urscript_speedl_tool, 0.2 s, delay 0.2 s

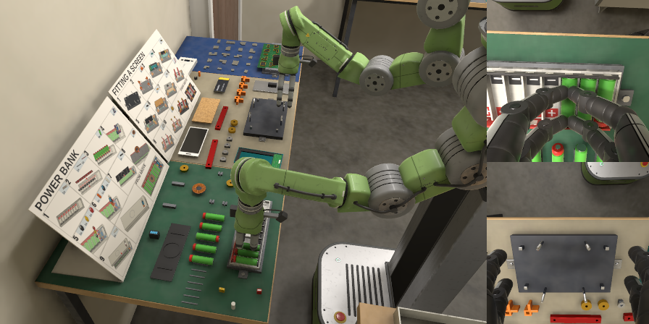R 159 761 1150, 0 100 0, -15 0 -99, 126, tips 18 -74 147, 18 74 147, -18 74 147, -18 -74 147. L 24 862 589, -1 100 0, -17 -1 -99, 0, tips 19 6 146, 18 -6 147, -18 -6 146, -18 7 146. Base. Camera 899, 1 69 72, 100 -1 0

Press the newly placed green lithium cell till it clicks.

speedl(in_tool([-0.005, 0.002, 0.002, 0.00, 0.00, 0.00]), a=5) # right
rq_move(0) # right
set_thumb([0.000, 0.000, 0.000]) # right
set_index([0.000, 0.000, 0.000]) # right
set_middle([0.000, 0.000, 0.000]) # right
set_ring([0.000, 0.000, 0.000]) # right
speedl(in_tool([-0.018, 0.010, -0.067, 0.00, 0.00, 0.00]), a=5) # left
rq_move(255) # left
set_thumb([0.000, 0.041, 0.011]) # left
set_index([0.000, -0.057, 0.015]) # left
set_middle([0.000, -0.047, 0.012]) # left
set_ring([0.000, 0.048, 0.008]) # left
set_base([0.000, 0.000, 0.00])
